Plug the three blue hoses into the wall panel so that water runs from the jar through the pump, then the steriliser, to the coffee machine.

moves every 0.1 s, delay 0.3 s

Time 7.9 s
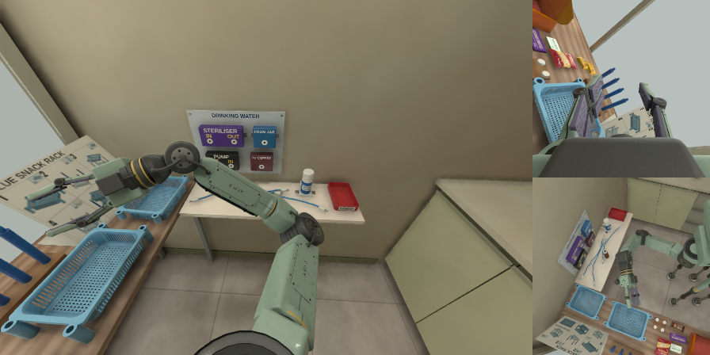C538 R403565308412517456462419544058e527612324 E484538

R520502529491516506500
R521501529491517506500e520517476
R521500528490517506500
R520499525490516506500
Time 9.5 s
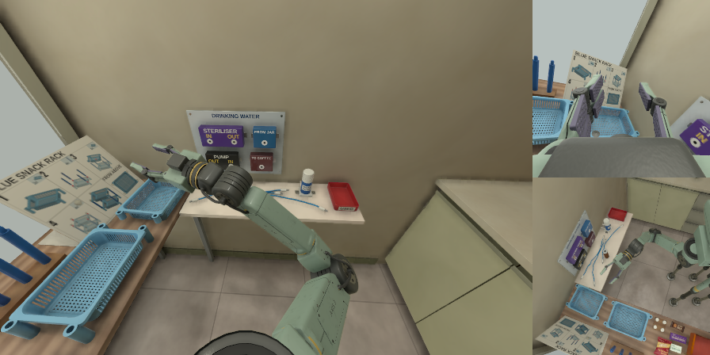C538 R427564351411500545542463583058e532636306 E484538

R517517520485514496500e435510501
R519518518485514496500e446504501
R522519516485514496500e455499502
R524519514486514495500e464496502
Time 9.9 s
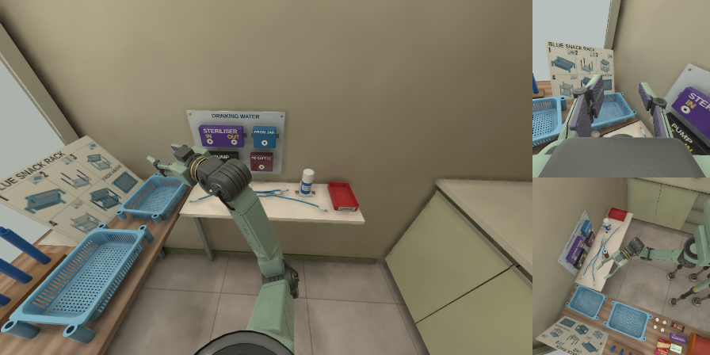C538 R434569360421515560556478580058e501646307 E484538

R526520512486514495500e470495502
R527520510486514495500e477494502
R529521508486514495500e483494503
R523516506490511496500e490496502
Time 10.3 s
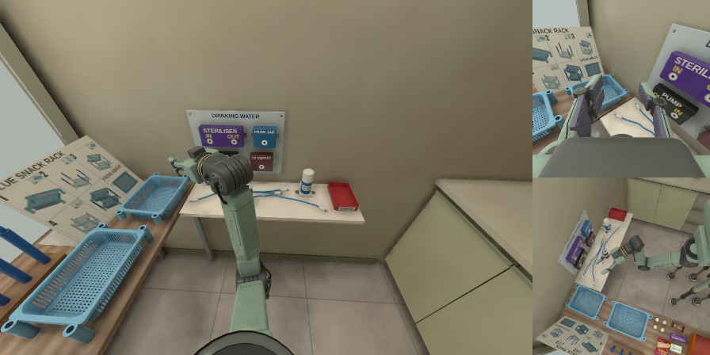C538 R442576366433530568569490572058e489646308 E484538

R511508503495505498500
hold
hold
hold
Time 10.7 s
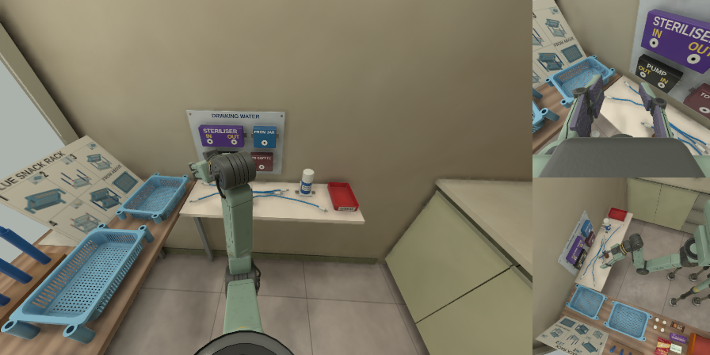C538 R453584369448546572580497559058e482644308 E484538

R499499500
R497497500502498499500
R495494500504496499500
R493491500506495498500e507498503
R490487500507493498500e510497505
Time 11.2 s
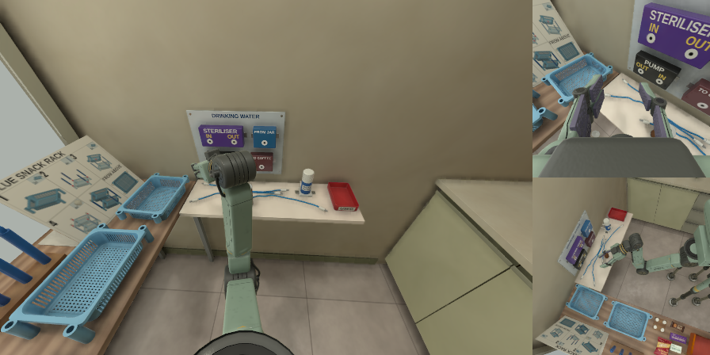C538 R453584370449547572581498559058e482644308 E484538

R487485500509491498500e511496505
R484482498511489498500e512496506
R481480496512487497500e514495507
R479478493514485497500e516494507
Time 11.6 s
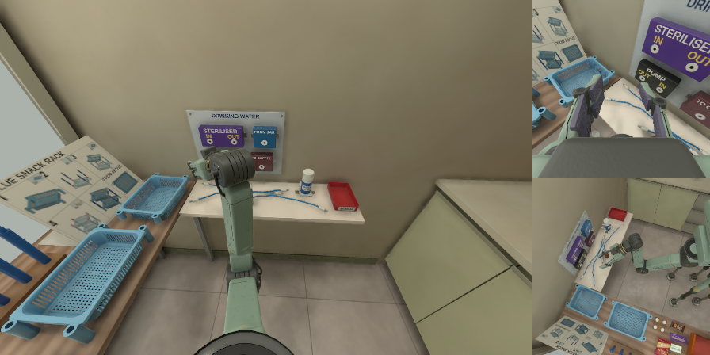C538 R450580370444542571575490565058e485643310 E484538

R478479491515484497500e519494506
R476479488515483498500e521494506
R474479485515481498500e524492506
R474481481515479498500e527492506
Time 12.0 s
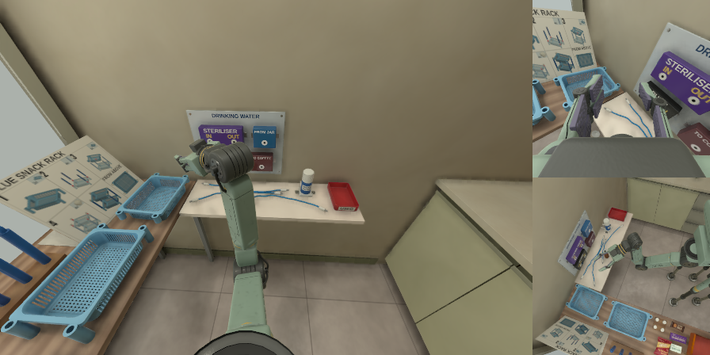C538 R443572368434534567563476574058e489641313 E484538

R475484477515478499500e530492505
R476487475514478500500e531492503
R478489473512478501500e534491502
R482492472510478503500e536490500
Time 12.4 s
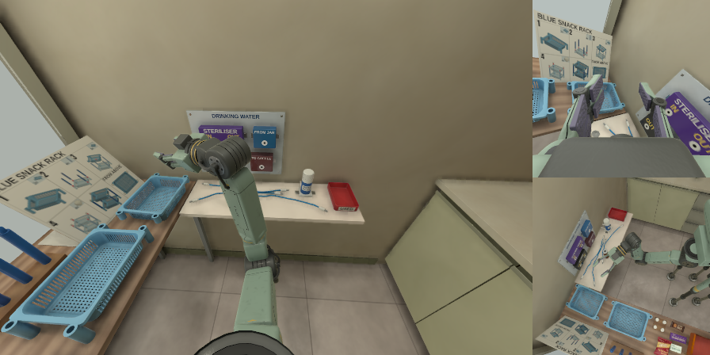C538 R432564362419523554542458580058e499637315 E484538

R487493472507479505500e538490498
R492490475504481509500e542489495
R499485481499486513500e544488492
R506481487495491516500e546488488
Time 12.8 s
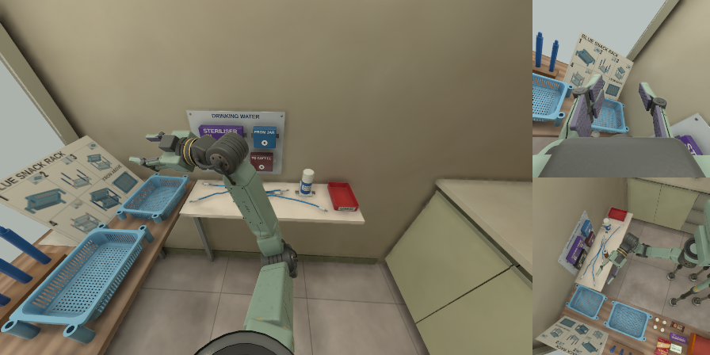C538 R422559350405514527515443581058e516632316 E484538

R512478493491495518500e544487486
R517478500488497520500e545487482
R522479508485499521500e542488480
R528481514483502521500e540487477
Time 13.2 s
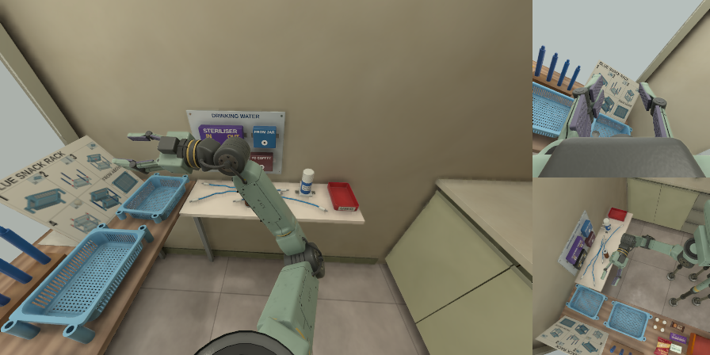C538 R422554343401499512511446583058e530628314 E484538

R534484521480504522500e540490473
R540488528479506524500e537489471
R546491534478509525500e534489470
R552493538478512525500
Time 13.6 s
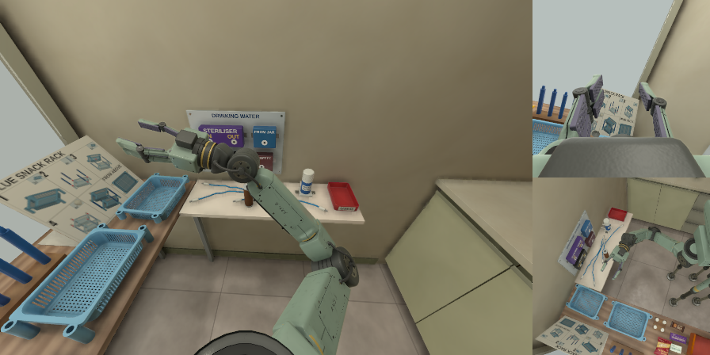C538 R432544346406470516524473593058e552621303 E484538

R554492539479514525500e526486476
R548491537482514522500e518484486
R538492534484514517500e511483495
R529494530485514512500e507482501
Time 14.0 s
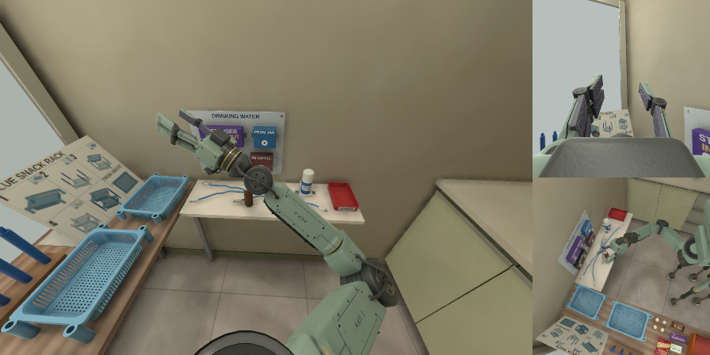C538 R449541359422450537538509592058e562618294 E484538

R522501528484514508500e505482504
R518510528482514504500e504483505
R515519526480513501500e501484506
R512527523479512498500e502485505
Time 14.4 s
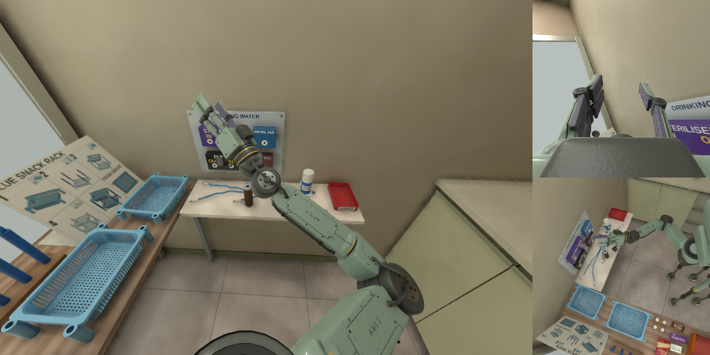C538 R466538373445445563548541577058e568611290 E484538

R510533519478511495500e503484504
R508539514477510492500e502483504
R506542509477508489500e502483504
R505546505476506486500e503482503
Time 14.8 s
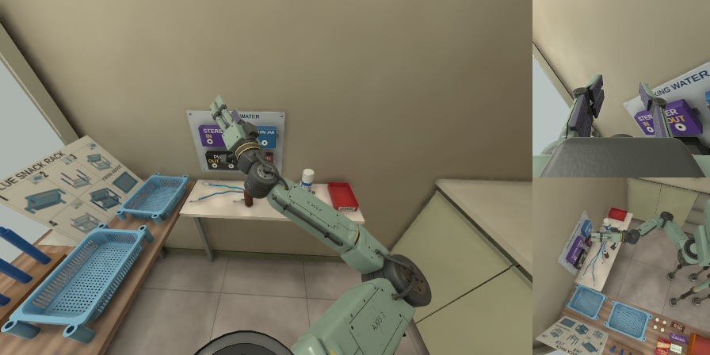C538 R473546384461464585559560553058e569605292 E484538

R505546500477504484500e502482503
R505545496478503481500e503481503
R506543492480500479500e502481502
R506540490481498479500e501479502
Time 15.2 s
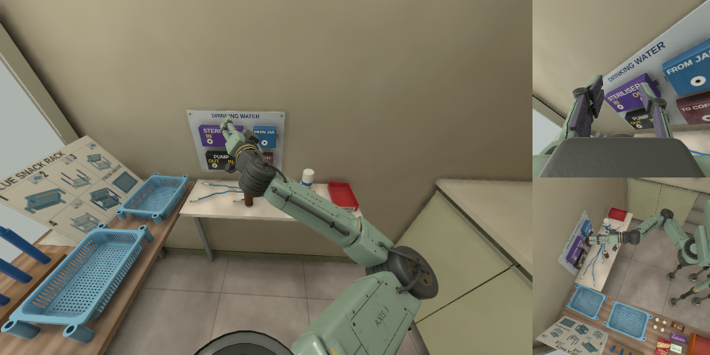C538 R476563388469499595574563525058e570599293 E484538

R508537487481497480500e500479502
R507533485482496481500e501482502
R508530483483495482500e500484502
R507525482485494483500e501485501
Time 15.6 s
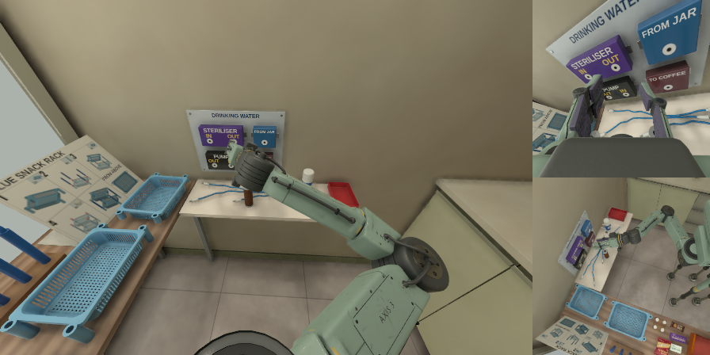C538 R479583385475538589591541508058e571590294 E484538

R506521481486493485500e500485501
R506519482487493487500e500486501
R506516483488494489500
R506512485490495490500
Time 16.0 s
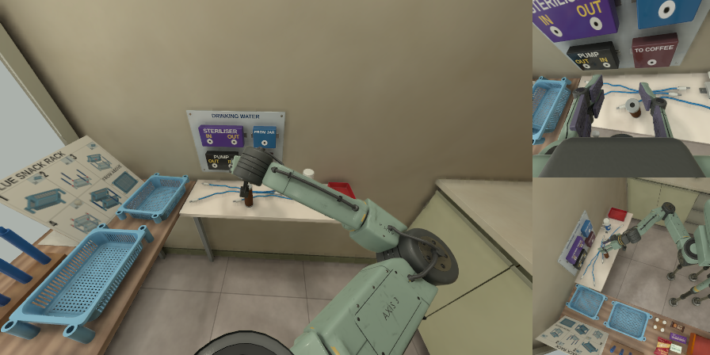C538 R482595378482562576598518509058e571584294 E484538

R505510486491495492500
R503507489493496494500
R503506491494497495500
R501504494496498497500
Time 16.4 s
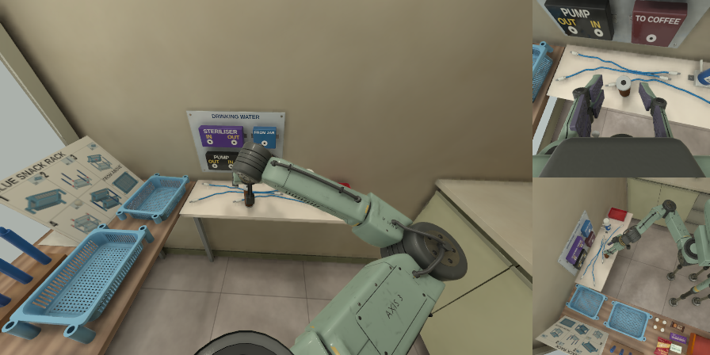C538 R484601371486576564599505516058e571579294 E484538

R501502497
hold
hold
R499504503
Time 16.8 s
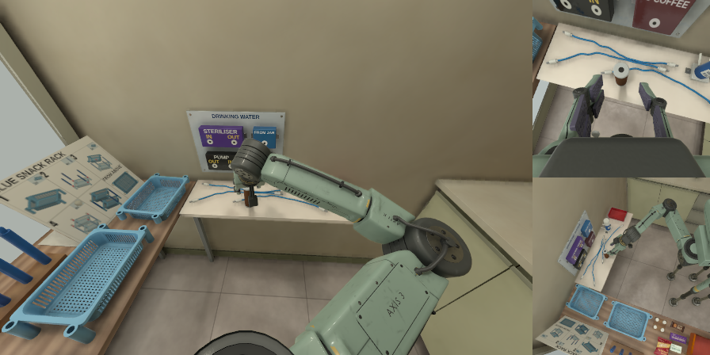C538 R485603367488581558598500519058e571578294 E484538

R498510507
R497519513500499499500
R496526518
R496530521
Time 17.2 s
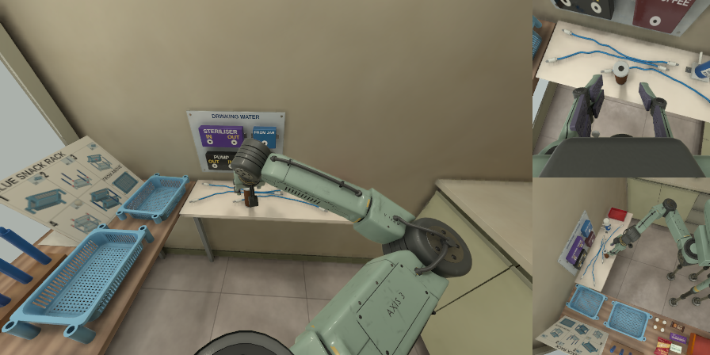C538 R485604368488581558598500519058e571578294 E484538

R496529521
R497525518
R497519514
R498513509e496504504
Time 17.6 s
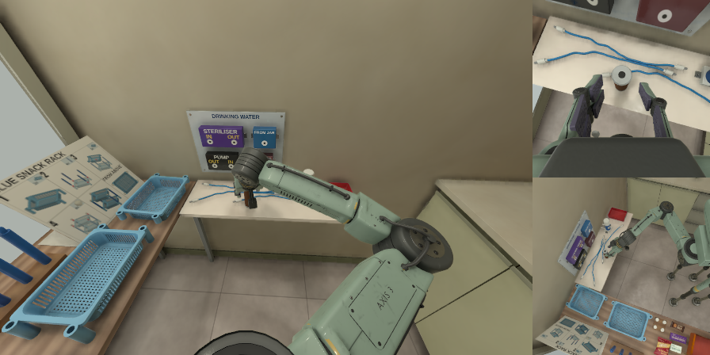C538 R484613374489581557598499520058e569583297 E484538

R499507505
hold
R500501500
R500500500500500500470
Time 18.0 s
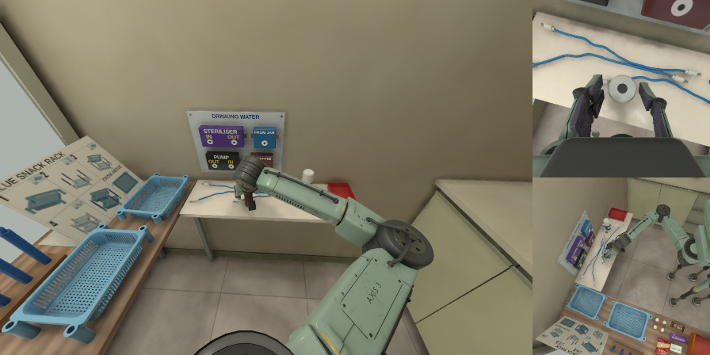C538 R483623381489581558598499520058e566588300 E484538

hold
hold
hold
hold
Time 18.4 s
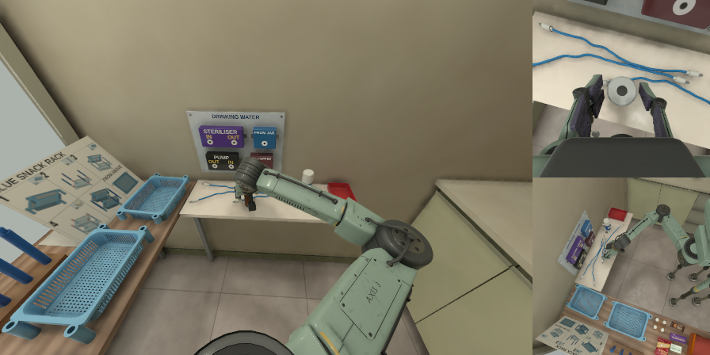C538 R482623381489581558598499520058e566588300 E484538

hold
hold
hold
hold
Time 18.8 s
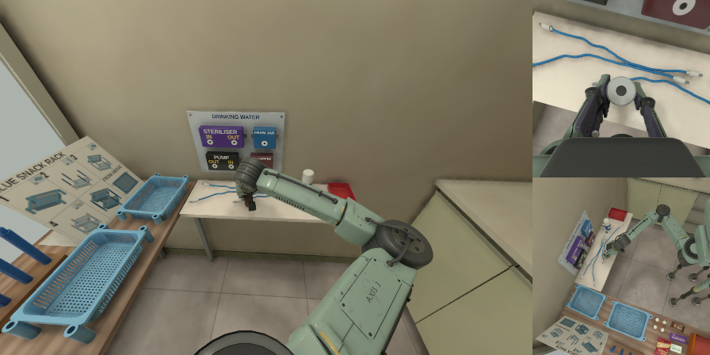C538 R482623381489581558598499520034e566588300 E484538

hold
R501496500
R503491500
R512486500
R524484499
R540487497e521497471
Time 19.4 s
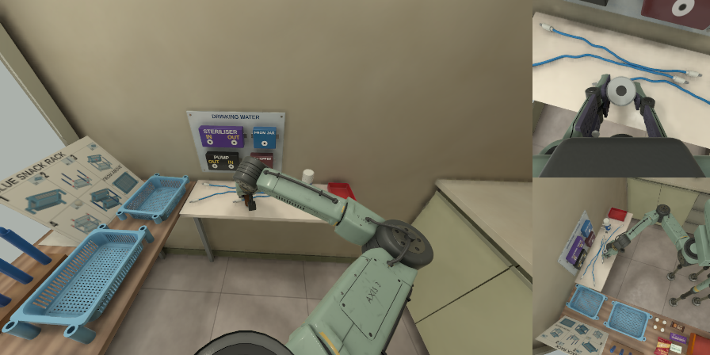C538 R483622381489581558598499520034e566588300 E484538

R551493496e524502463
R557498497e524506458
R557499497e520507459
R558500496e517508460
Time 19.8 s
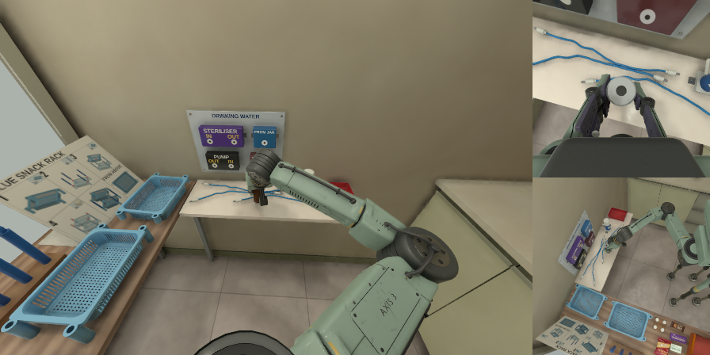C538 R495616380489581558598499520034e571585294 E484538

R558501496e513508464
R557500497e511507466
R558499498e509504469
R557500502e506504476
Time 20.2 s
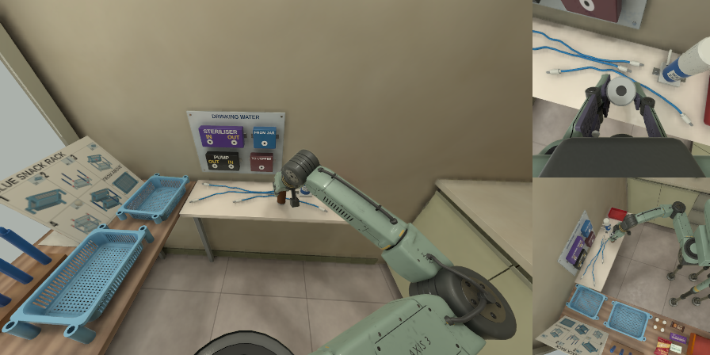C538 R518616379488581558598500520034e580589277 E484538

R558500507e503504485
R553501513e501503494
R546502515e500500500
R531506512e499503503
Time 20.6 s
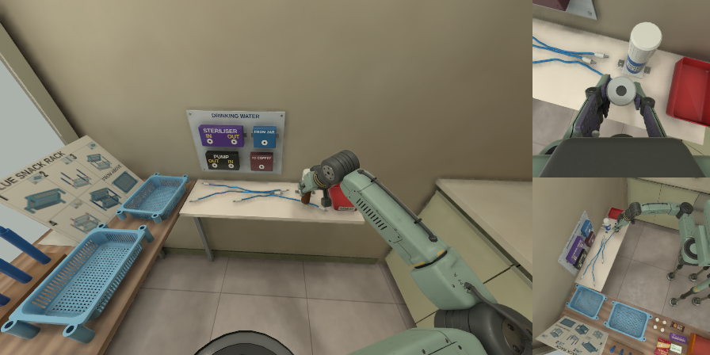C538 R542616379488581558598500521034e583591264 E484538

R518509507e499505502
R505512503
R501512501
R499509500
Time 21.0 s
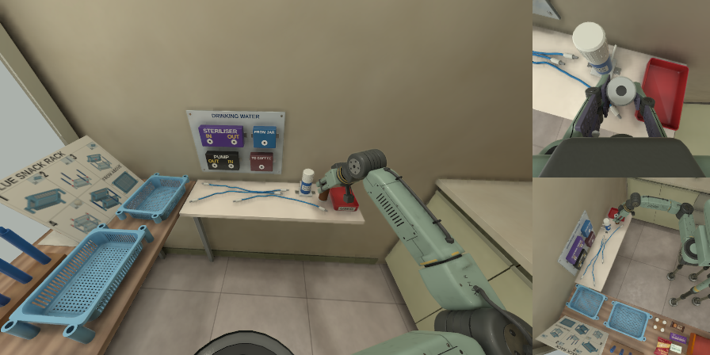C538 R559618384488581558598500521034e583593263 E484538

R500506499
R500503499
R500501500
hold
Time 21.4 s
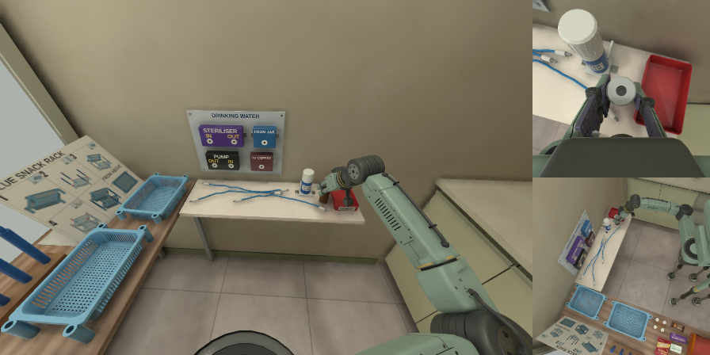C538 R560622384488581558598499520034e583595263 E484538

hold
R500500500500500500522
hold
hold
hold
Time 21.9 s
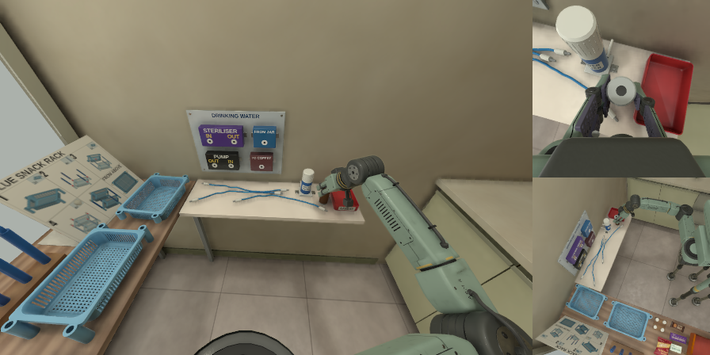C538 R560622384489581558598499520034e583595263 E484538

hold
hold
R500498498
R500493496
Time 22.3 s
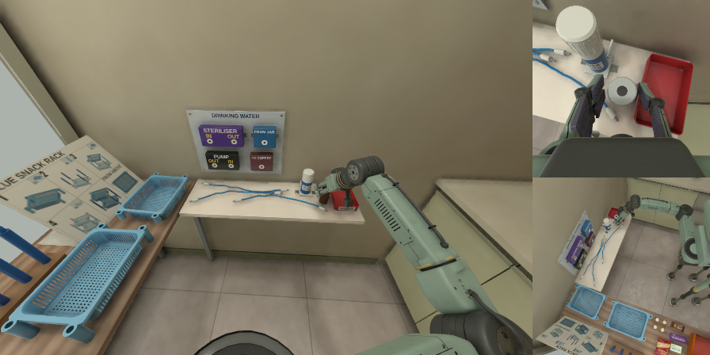C538 R560622384489581558598499520056e583595263 E484538

R502485491
R503476485e504486488
R504469480
R503467479
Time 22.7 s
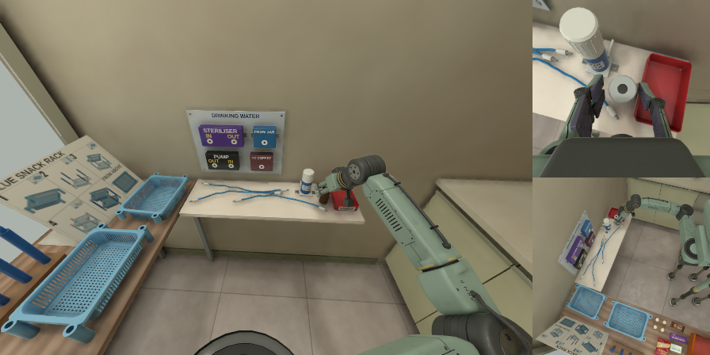C538 R560620383488581558598500520056e583595262 E484538

R496474483499496499500
R487483488498492498500
R477493494497488497500
R468501499496484496500e498492515
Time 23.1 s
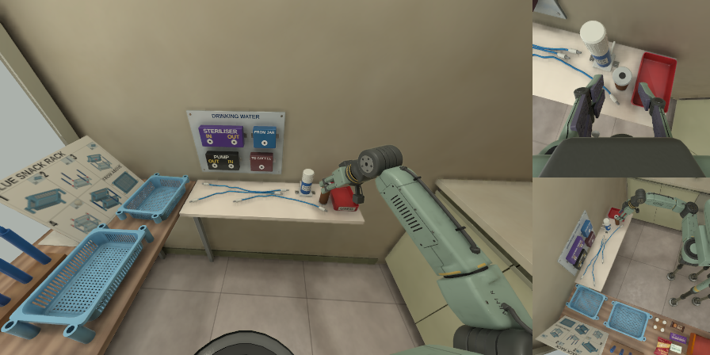C538 R560607374488581557598499522056e585589256 E484538

R463506502496481495464e497493519
R462508503496481494500e496494522
R462508503496481495500e495495523
R461508502495481495500
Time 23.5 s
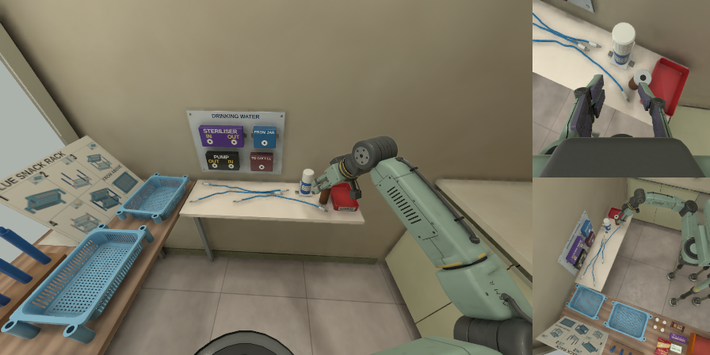C538 R548607373481584550590495542055e584586261 E484538

R462507502496481495500
R462509502496481494500
R463507503496481495500
R462507502496481495500e488492530
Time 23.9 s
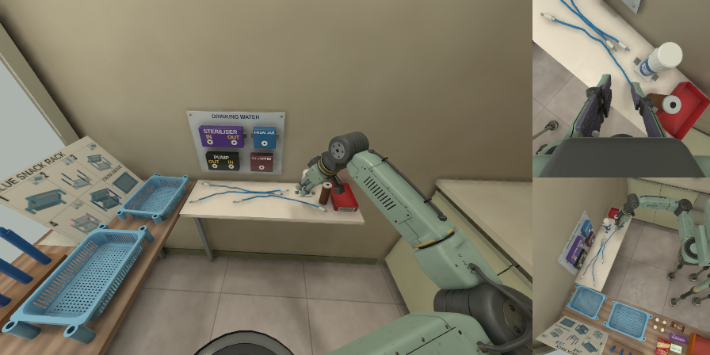C538 R534610374476588540577492563028e583584269 E484538

R462507502496481495500
R462507502496481494500
R462507502496481495500
R463508502496481495500e480492532
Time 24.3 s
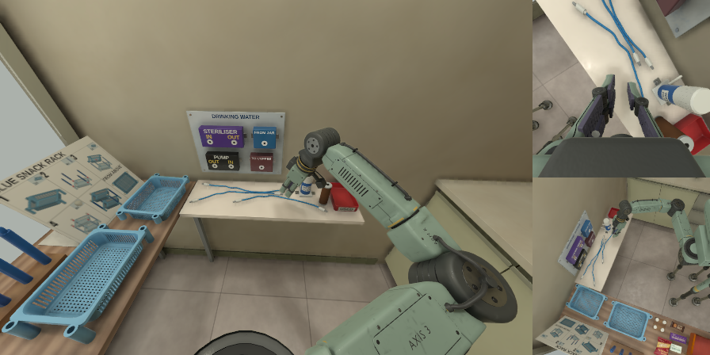C538 R519613375474592529557491582020e578583281 E484538

R464508502496482495500e478491532
R462507502496481494500e476493532
R462506502496481494500e473494533
R462507502496481495500e471495532
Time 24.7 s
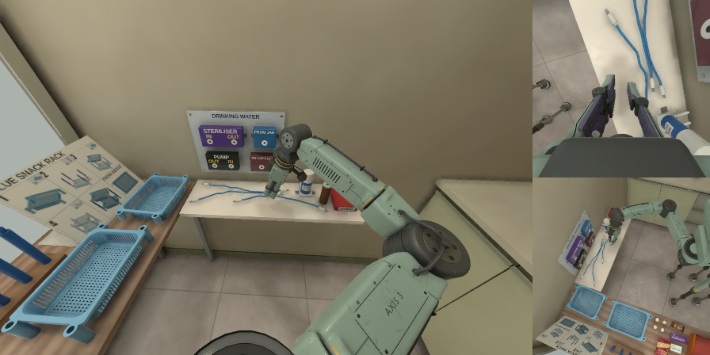C538 R503615376475596516532493595020e571579294 E484538

R462507503496481495500e470496530
R464508502496482495500e469497528
R463507502497481495500e466496528
R465507502497482495500e466496525
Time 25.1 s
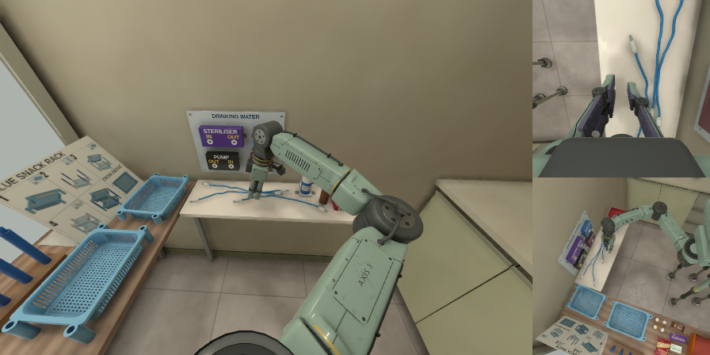C538 R486619377481598502501498600020e557577310 E484538

R470506502497485496500
R478504501498490497500
R489502501499494498500
R496501500
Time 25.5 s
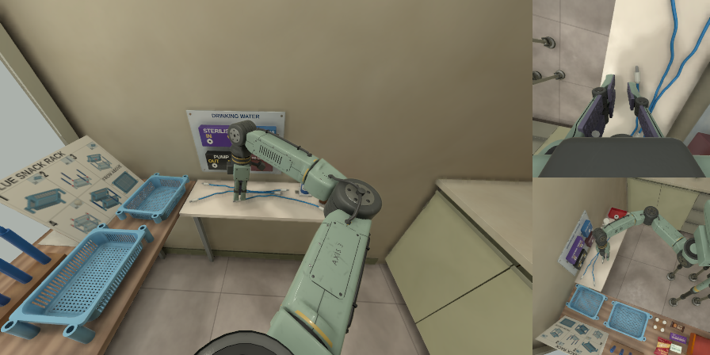C538 R473621377488599494478503598020e547575318 E484538

hold
R500500500
hold
hold
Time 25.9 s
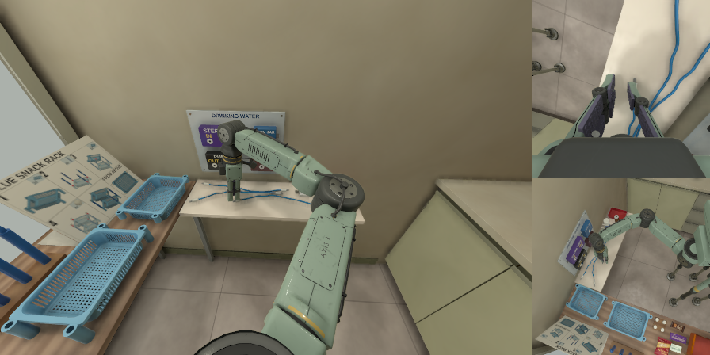C538 R468622378491599492471505595020e540575323 E484538

hold
R500500501
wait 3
R506504506
R512509513
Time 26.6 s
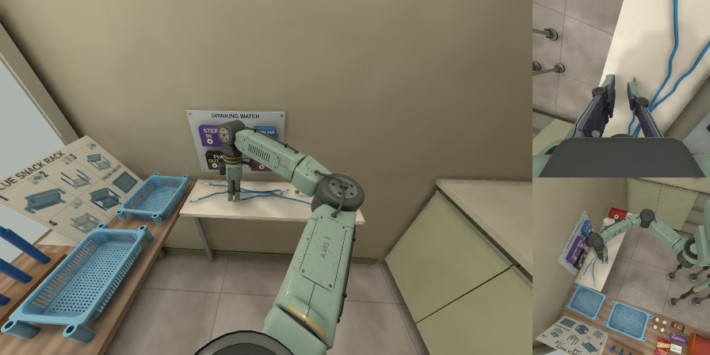C538 R468622378491599492471505596020e540575323 E484538

R518515520500499500500
R520518523e499507501
R515514518e498504501
R507508509e499501501
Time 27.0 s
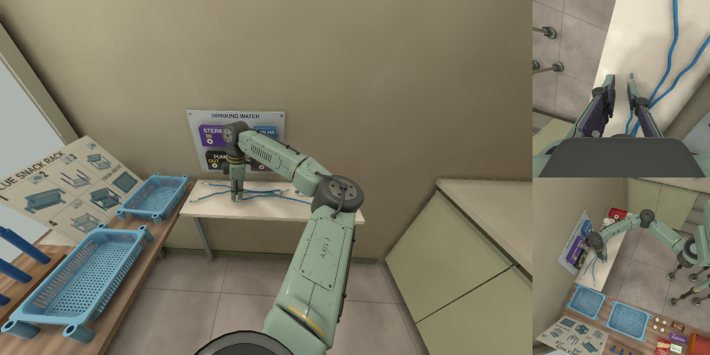C538 R473625383491599492470505595020e540577323 E484538

hold
hold
hold
R500500500
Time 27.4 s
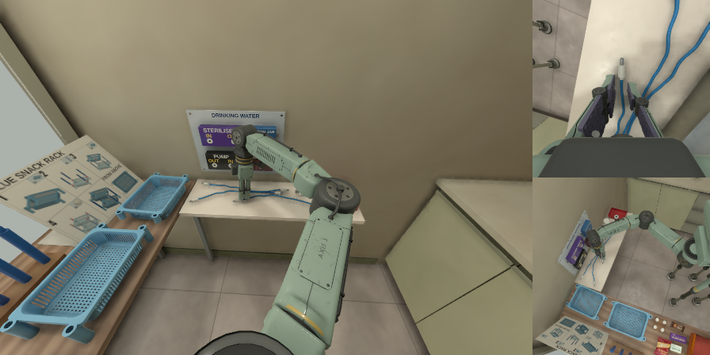C538 R477630387491599491470506595020e539579323 E484538

R500500500
R500503500
R500506499500499500500
R500509499
R500511499
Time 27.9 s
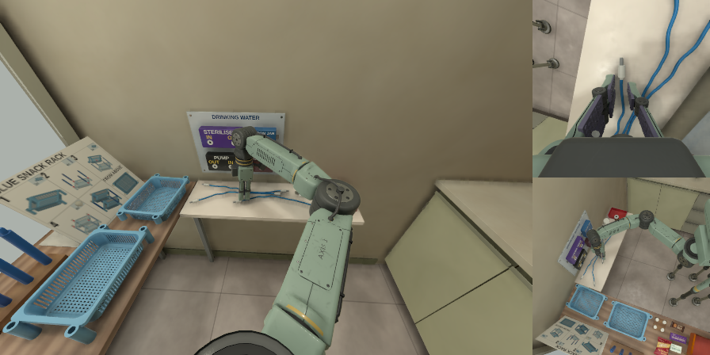C538 R477631387491599492470505595020e540580323 E484538

R499509499
R499506499
R500502500
hold
